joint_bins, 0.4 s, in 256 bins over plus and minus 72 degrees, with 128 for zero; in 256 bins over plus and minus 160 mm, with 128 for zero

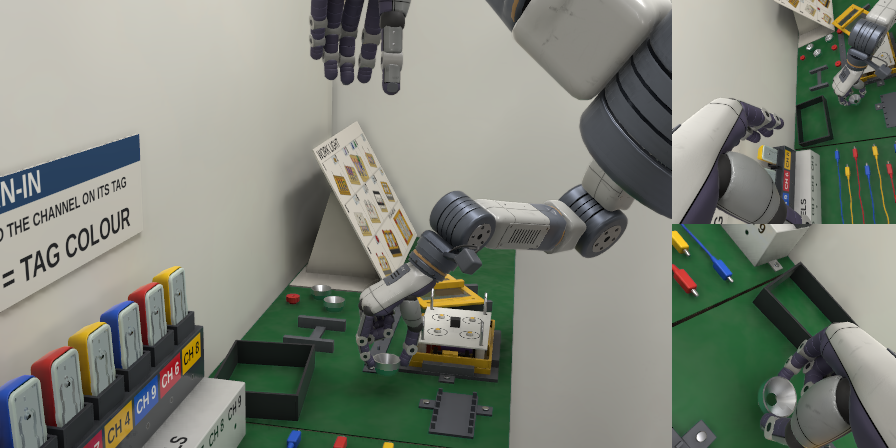R joints 18 24 -51 110 9 -70 37, 465 -47 57, 0 1 -100, 94 34 0, 20, tips 15 21 124, 15 70 125, 7 44 65, -10 41 58, -22 41 53. L joints 76 68 -41 111 112 -91 -17, 440 270 479, 0 0 -100, -42 91 0, 96, tips 15 12 123, 21 -106 124, 4 -106 125, -13 -107 122, -28 -104 102. Torso joints 763. Base. Camera 307 1038 538, 20 -95 -25, -98 -22 2

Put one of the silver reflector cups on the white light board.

128 144 137 151 142 117 127 14 128 128 128 128 128 128 128 129 128 128 129 127 128 128 128 128 128 128 128 128 128 128 255 128 128 128 128 128 128 128 128 128 128 128 128 128 128 128 127 128 128 128
